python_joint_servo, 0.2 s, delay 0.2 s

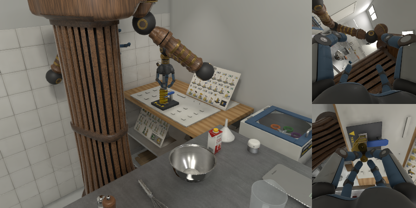R joints 64 52 -108 130 50 -102 141, 451 -165 1041, 0 0 -100, 30 -95 0, 25, tips 0 -21 177, 22 -2 177, 5 23 176, -23 4 177. L joints -48 -36 51 141 136 -82 130, 258 93 1385, -25 -92 30, 38 19 90, 138, tips 0 79 179, 78 0 179, 0 -79 179, -78 0 179. Torso joints 572. Base. Camera -1030 -999 1714, 76 48 -44, 52 -85 -2
right.servo_j([1.115, 0.912, -1.892, 2.273, 0.872, -1.775, 2.461])
right.gripper.move(0.025)
right.move_thumb(0.000, -0.021, 0.177)
right.move_index(0.022, -0.002, 0.177)
right.move_middle(0.005, 0.023, 0.176)
right.move_ring(-0.023, 0.004, 0.177)
left.servo_j([-0.844, -0.634, 0.883, 2.459, 2.367, -1.435, 2.270])
left.gripper.move(0.138)
left.move_thumb(0.000, 0.079, 0.179)
left.move_index(0.078, 0.000, 0.179)
left.move_middle(0.000, -0.079, 0.179)
left.move_ring(-0.078, 0.000, 0.179)
torso.move(0.572)
base.move(0.000, 0.000, 0.000)

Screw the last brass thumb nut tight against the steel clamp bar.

right.servo_j([1.131, 1.024, -1.826, 2.360, 1.009, -1.788, 2.505])
right.gripper.move(0.059)
right.move_thumb(0.000, -0.039, 0.178)
right.move_index(0.039, 0.000, 0.178)
right.move_middle(0.000, 0.040, 0.179)
right.move_ring(-0.040, 0.000, 0.179)
left.servo_j([-0.844, -0.634, 0.883, 2.462, 2.367, -1.434, 2.272])
left.move_index(0.079, 0.000, 0.179)
left.move_ring(-0.079, 0.000, 0.179)
